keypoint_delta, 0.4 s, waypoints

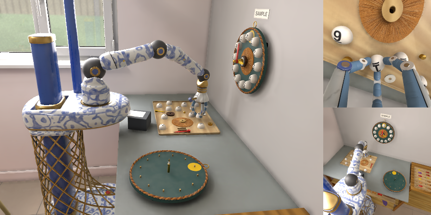R 255 617 1405, 0 100 1, -12 -1 99, 30, tips 0 -24 146, 20 12 146, -20 12 146. Base. Camera 660, 1 38 92, 100 -3 0

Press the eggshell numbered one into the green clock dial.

R488470419497501514506501485t500525488i469482479m530482479 B500500500
